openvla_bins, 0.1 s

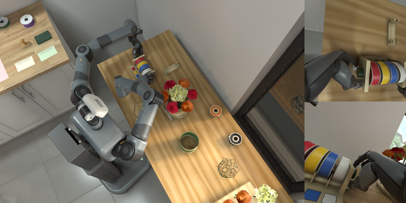R -14 -152 1687, 57 -13 81, 70 -43 -56, 27, tips 17 16 124, 26 76 125, 6 44 74, -13 41 65. L -105 -311 1759, -8 99 10, -43 6 -90, 27, tips 17 -16 124, 26 -75 125, 6 -44 74, -13 -40 66. Base. Camera 1558, -4 -37 -93

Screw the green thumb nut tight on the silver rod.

128 128 128 133 136 124 70 128 128 128 128 128 128 128 128 128 128 128 128 128 128 129 120 116 134 71 128 128 128 128 128 128 128 128 128 128 128 128 128 128 128
